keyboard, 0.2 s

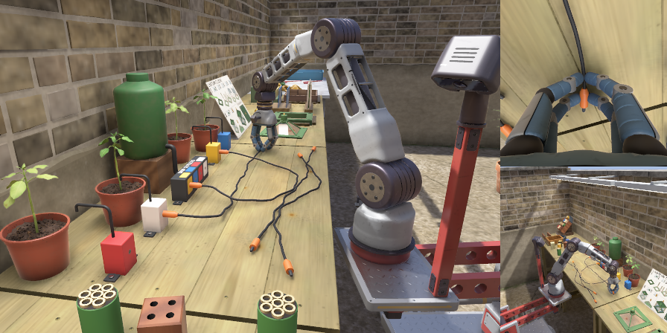R 51 390 1365, -2 100 -2, -86 0 51, 0, tips 18 -7 147, 18 9 148, -18 12 146, -18 -12 146. Base. Camera 409, 0 33 95, 100 1 0

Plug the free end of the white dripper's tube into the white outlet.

> a2 r21 s9 i3 q3 j1 x1
